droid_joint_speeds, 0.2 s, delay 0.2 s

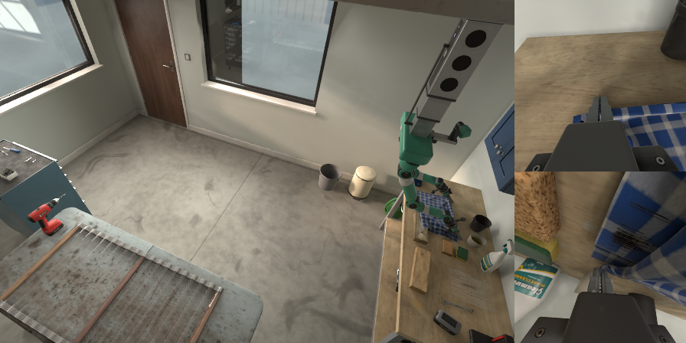R joints 0 24 66 -5 -43 167, 564 -211 901, 72 -5 -69, -16 96 -24, 2. L joints -7 20 71 -11 -44 16, 544 166 897, 73 5 -68, 7 -100 0, 2. Torso joints 372. Base. Camera -469 -1768 2569, -25 66 -70, 92 39 3

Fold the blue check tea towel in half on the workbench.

[-0.02, -0.11, 0.38, 0.00, -0.27, -0.01, 1.00, -0.03, -0.17, 0.42, -0.01, -0.20, -0.01, 0.94, 0.000, 0.000, 0.000, 0.00]
